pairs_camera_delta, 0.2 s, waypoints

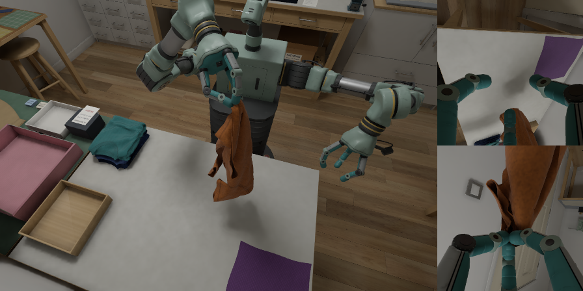R 33 -95 481, 35 92 -15, 93 -36 -4, 0, tips 0 -10 143, 7 3 143, -7 2 143. L 371 73 715, -31 76 56, 33 64 -69, 59, tips 0 38 147, 32 -19 147, -32 -19 146. Base. Camera 863, 0 -59 -81

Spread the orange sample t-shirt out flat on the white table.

R: position x=+1 y=+1 z=+0 rotation rx=+0.2 ry=-0.2 rz=+0.3 grip=+22 thumb thumb_x=+0 thumb_y=+21 thumb_z=-14 index index_x=-27 index_y=-15 index_z=-24 middle middle_x=+28 middle_y=-13 middle_z=-23 | L: position x=+0 y=+0 z=+0 rotation rx=+0.3 ry=+0.7 rz=-0.3 grip=+1 thumb thumb_x=+0 thumb_y=+0 thumb_z=+0 index index_x=-1 index_y=+0 index_z=+0 middle middle_x=+0 middle_y=+0 middle_z=+1 | base forward=+0 left=+1 turn_left=+0.0
